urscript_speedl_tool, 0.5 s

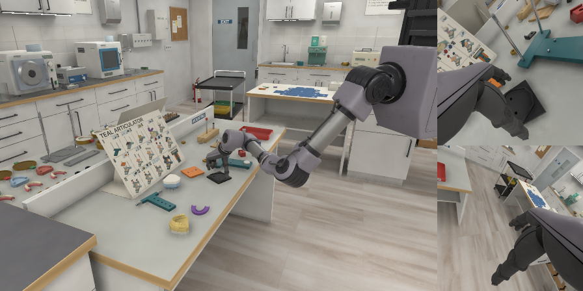R 1012 231 1620, 0 100 0, -35 0 94, 96, tips 15 -12 123, 26 105 124, 5 106 125, -16 106 122, -40 102 103. L 0 614 1213, 0 100 0, 65 0 -76, 96, tips 15 12 123, 26 -106 124, 5 -106 125, -11 -40 66, -27 -37 59. Base. Camera 650, 0 37 93, 100 0 0

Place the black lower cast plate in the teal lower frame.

speedl(in_tool([0.000, 0.000, 0.000, 0.00, 0.00, 0.00]), a=5) # right
rq_move(0) # right
set_thumb([0.000, 0.000, 0.000]) # right
set_index([0.000, 0.000, 0.000]) # right
set_middle([0.000, 0.000, 0.000]) # right
set_ring([0.000, 0.000, 0.000]) # right
set_little([0.000, 0.000, 0.000]) # right
speedl(in_tool([0.000, 0.000, 0.044, 0.00, 0.00, 0.00]), a=5) # left
rq_move(0) # left
set_thumb([0.000, 0.000, 0.000]) # left
set_index([0.000, 0.000, 0.000]) # left
set_middle([0.000, 0.000, 0.000]) # left
set_ring([0.000, 0.000, 0.000]) # left
set_little([0.000, 0.000, 0.000]) # left
set_base([0.000, 0.000, 0.000])
